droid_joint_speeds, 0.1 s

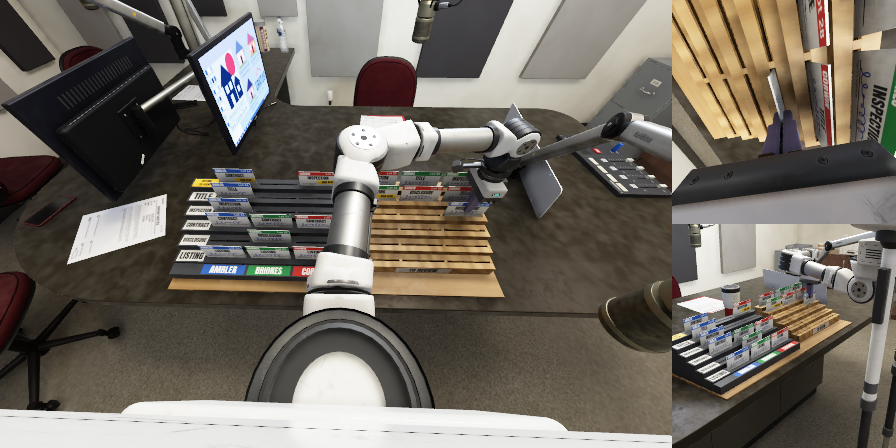R joints -1 98 95 80 81 86 11, 702 -377 138, 0 0 -100, 100 0 0, 1. Torso joints 609. Base. Head 2 52. Camera 245 2 633, 61 2 -79, 3 -100 0

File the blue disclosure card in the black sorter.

[0.01, 0.18, -0.15, -0.08, -0.16, 0.19, 0.05, 1.00, 0.000, 0.000, 0.000, 0.00, 0.00, 0.00]
